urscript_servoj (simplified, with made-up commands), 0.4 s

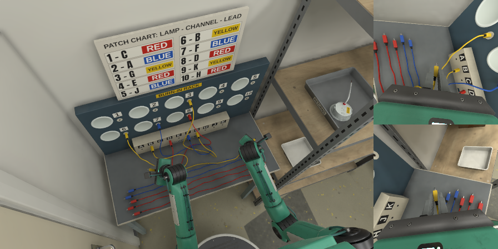R joints 15 0 -12 109 -31 -99 64, 596 -274 899, 44 -48 -76, -85 -49 -19, 11. L joints 15 -8 -9 109 -34 -96 69, 607 233 909, 48 40 -78, 86 -39 33, 11. Torso joints 692. Base. Camera 211 210 2031, 45 -16 -88, -32 -95 1
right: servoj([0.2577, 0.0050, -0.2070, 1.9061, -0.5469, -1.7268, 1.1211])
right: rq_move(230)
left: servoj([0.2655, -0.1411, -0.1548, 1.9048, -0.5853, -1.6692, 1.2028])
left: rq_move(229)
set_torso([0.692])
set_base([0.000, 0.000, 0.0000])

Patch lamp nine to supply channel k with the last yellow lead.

right: servoj([0.2366, 0.0263, -0.1877, 1.9837, -0.3511, -1.7280, 0.9540])
right: rq_move(255)
left: servoj([0.2835, -0.1522, -0.2827, 1.9271, -0.4059, -1.6562, 1.2230])
left: rq_move(255)
set_base([0.000, 0.000, -0.0002])
